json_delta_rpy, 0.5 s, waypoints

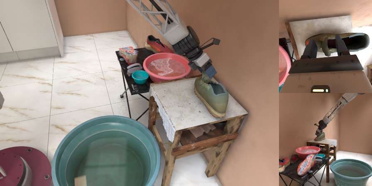R 848 747 244, 63 23 -74, 64 -70 33, 55. Camera 927 -59 746, -36 67 -65, 88 48 1

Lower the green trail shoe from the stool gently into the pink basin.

{"arm": {"position": {"x": 6.2, "y": 2.6, "z": -10.8}, "rotation": {"roll": 0.0, "pitch": -0.1, "yaw": 0.1}}}
